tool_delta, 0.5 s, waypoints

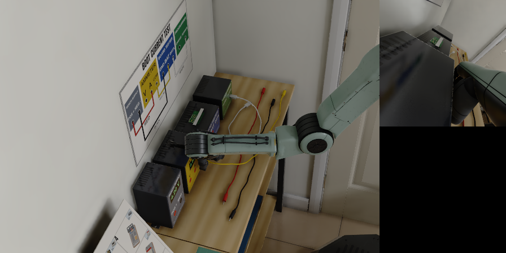R -52 1352 1206, -8 100 5, 47 0 88, 0, tips 21 44 128, 25 66 131, 8 54 76, -13 51 67. Base. Camera 1389, -6 70 72, 100 8 0

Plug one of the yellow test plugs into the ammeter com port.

R515496499500500500501t503521487i505477484m500499501r500500500 B500500500
